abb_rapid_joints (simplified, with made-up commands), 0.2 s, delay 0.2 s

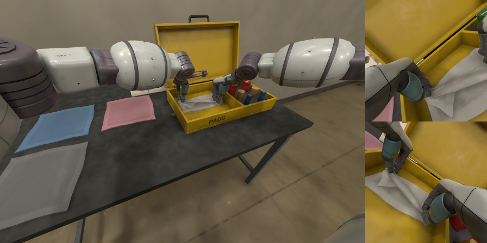R joints -19 107 45 106 72 -43 40, 768 -456 42, 4 1 -100, 100 4 4, 0, tips 21 48 153, 28 68 155, 5 65 152. L joints 134 1 -104 76 65 -64 74, 846 -267 42, 0 -1 -100, -98 18 0, 0, tips 23 -47 154, 31 -66 156, 6 -66 151. Torso joints 278. Base. Head -22 42. Camera 256 -31 433, 69 -28 -67, -37 -93 0
T_ROB_R: MoveAbsJ [-19.2,107.3,45.2,106.4,71.8,-42.9,39.9], v10, fine, tool0;
T_ROB_R: g_MoveTo 0.0;
T_ROB_R: Set_thumb [21.1,47.9,152.6];
T_ROB_R: Set_index [28.4,68.2,154.8];
T_ROB_R: Set_middle [5.0,64.7,152.5];
T_ROB_L: MoveAbsJ [134.0,0.6,-103.7,75.5,64.9,-64.4,74.2], v10, fine, tool0;
T_ROB_L: g_MoveTo 0.0;
T_ROB_L: Set_thumb [22.5,-46.6,153.6];
T_ROB_L: Set_index [31.3,-65.9,155.9];
T_ROB_L: Set_middle [6.4,-65.7,151.1];
Set_torso [277.7];
Set_base [0.0,0.0,0.0];
Set_head [-22.0,42.1];

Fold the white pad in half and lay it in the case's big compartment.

T_ROB_R: MoveAbsJ [-19.2,107.3,45.2,106.4,71.7,-42.8,40.0], v10, fine, tool0;
T_ROB_R: g_MoveTo 34.2;
T_ROB_R: Set_thumb [21.2,31.4,152.8];
T_ROB_R: Set_index [30.3,85.1,154.2];
T_ROB_R: Set_middle [6.0,84.3,154.2];
T_ROB_L: MoveAbsJ [134.0,0.6,-103.7,75.5,64.9,-64.3,74.2], v10, fine, tool0;
T_ROB_L: Set_thumb [25.9,-82.9,137.4];
T_ROB_L: Set_index [28.0,-37.7,142.6];
T_ROB_L: Set_middle [6.8,-62.7,149.7];
Set_base [0.1,-0.1,0.0];
Set_head [-21.9,42.1];
